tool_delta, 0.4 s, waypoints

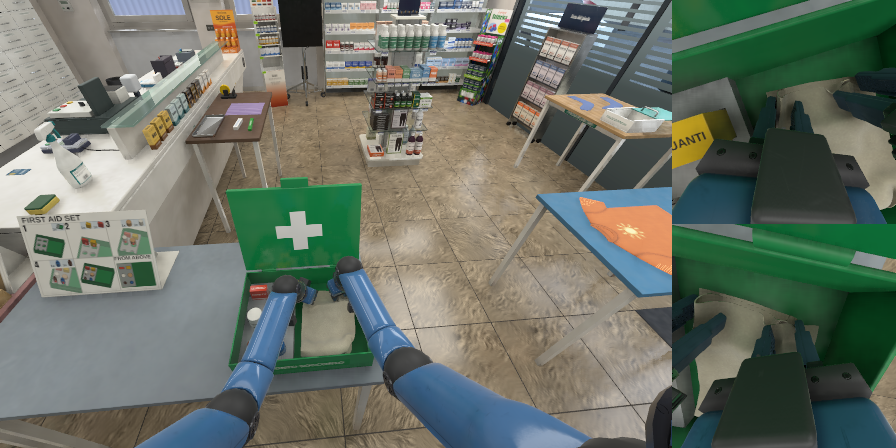R 12 838 533, -12 96 24, 90 0 44, 31. L -93 836 530, 20 87 46, 92 0 -39, 25. Base. Camera 1648, 0 68 73, 100 0 0

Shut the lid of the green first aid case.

R501505488499500500505 L506500490500500501505 B500500500
